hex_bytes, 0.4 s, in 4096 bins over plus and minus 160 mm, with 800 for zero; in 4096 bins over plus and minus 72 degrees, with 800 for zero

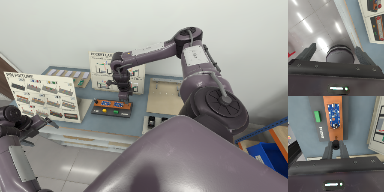R -107 575 411, 0 100 0, 13 0 99, 18. L -514 574 192, 0 100 0, 65 0 76, 110. Base. Head -49 52. Camera 680, 0 79 62, 100 0 0

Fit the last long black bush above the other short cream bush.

8007FB87D800800800FFF800800800800800800000800800800800800
